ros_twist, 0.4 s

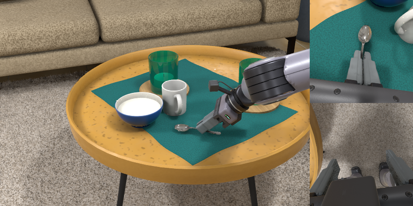R 454 7 570, 0 0 -100, 0 -100 0, 94. L 376 568 446, 36 60 -71, 88 -47 5, 6. Camera -607 935 1135, 84 -19 -50, -25 -97 -4

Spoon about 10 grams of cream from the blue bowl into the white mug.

right_twist: {linear: {x: 0.000, y: 0.000, z: 0.000}, angular: {x: 0.00, y: 0.00, z: 0.00}}
right_gripper: {position: 0.094}
left_twist: {linear: {x: 0.011, y: 0.008, z: 0.170}, angular: {x: 0.00, y: 0.27, z: 0.00}}
left_gripper: {position: 0.006}
